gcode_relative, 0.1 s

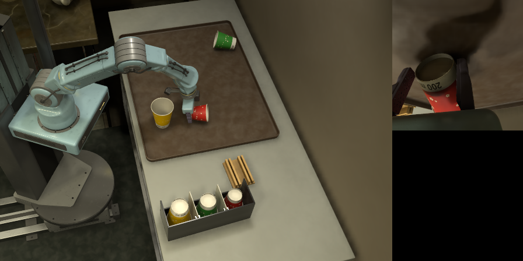R 552 225 855, 16 4 -99, -21 98 0, 63. Base. Camera 831 -904 2335, -12 56 -82, 96 29 5

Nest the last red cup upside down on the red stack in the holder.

G4 P0
